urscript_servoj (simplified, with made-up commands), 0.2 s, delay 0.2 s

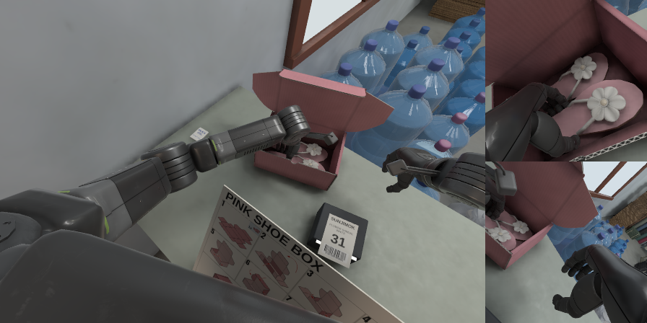R joints 79 66 -100 122 37 -56 70, 441 -250 162, 4 1 -100, 100 9 4, 41, tips 15 19 124, 21 74 125, 4 75 125, -13 75 122, -27 77 109. L joints 48 7 -61 69 27 -78 51, 515 2 35, -26 1 -97, -97 2 26, 50, tips 15 -16 125, 21 -81 126, 4 -81 125, -13 -81 121, -28 -76 110. Torso joints 367. Base. Head 17 56. Camera 62 19 667, 53 17 -83, 29 -96 0
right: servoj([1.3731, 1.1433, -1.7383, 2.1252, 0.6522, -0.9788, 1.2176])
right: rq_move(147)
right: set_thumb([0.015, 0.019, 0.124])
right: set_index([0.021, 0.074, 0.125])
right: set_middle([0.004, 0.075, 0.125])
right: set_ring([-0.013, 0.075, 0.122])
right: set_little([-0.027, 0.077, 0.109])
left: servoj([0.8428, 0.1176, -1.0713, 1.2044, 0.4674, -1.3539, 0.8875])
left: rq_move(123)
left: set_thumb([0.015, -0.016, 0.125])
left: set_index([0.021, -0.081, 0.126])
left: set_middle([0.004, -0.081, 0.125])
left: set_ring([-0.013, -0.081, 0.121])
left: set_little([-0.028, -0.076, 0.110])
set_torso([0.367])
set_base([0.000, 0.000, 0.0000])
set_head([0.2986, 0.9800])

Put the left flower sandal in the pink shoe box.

right: rq_move(148)
right: set_middle([0.004, 0.074, 0.125])
right: set_ring([-0.012, 0.075, 0.121])
right: set_little([-0.028, 0.077, 0.109])
left: servoj([0.8489, 0.1195, -1.0669, 1.2164, 0.4718, -1.3687, 0.8871])
left: rq_move(109)
left: set_thumb([0.015, -0.014, 0.125])
left: set_index([0.021, -0.084, 0.126])
left: set_middle([0.004, -0.083, 0.125])
left: set_ring([-0.013, -0.085, 0.121])
left: set_little([-0.028, -0.079, 0.110])
set_base([0.000, 0.000, 0.0003])
